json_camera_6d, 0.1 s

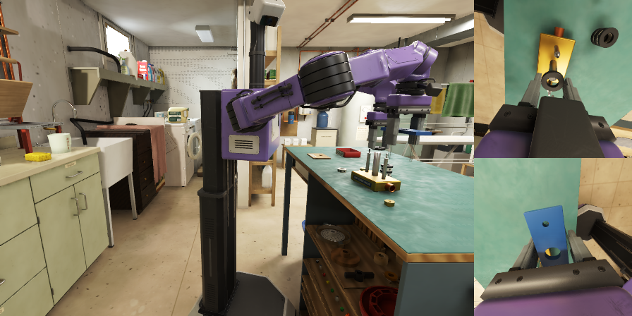R 461 -49 671, 0 98 22, -99 3 -12, 58. L 527 -47 898, -1 98 22, 99 -2 12, 45. Base. Camera 307, 0 -98 -22
{"right": {"position": [0.461, -0.049, 0.671], "rotation": [0.118, 0.217, -0.969, -0.993, 0.025, -0.115], "gripper": 0.058}, "left": {"position": [0.527, -0.047, 0.898], "rotation": [-0.121, -0.220, 0.968, 0.993, -0.022, 0.119], "gripper": 0.045}, "base": [0.000, 0.000, 0.000]}

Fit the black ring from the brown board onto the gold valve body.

{"right": {"position": [0.461, -0.050, 0.671], "rotation": [0.118, 0.216, -0.969, -0.993, 0.026, -0.115], "gripper": 0.054}, "left": {"position": [0.527, -0.026, 0.903], "rotation": [-0.121, -0.213, 0.970, 0.993, -0.026, 0.118], "gripper": 0.039}, "base": [0.000, 0.000, 0.000]}
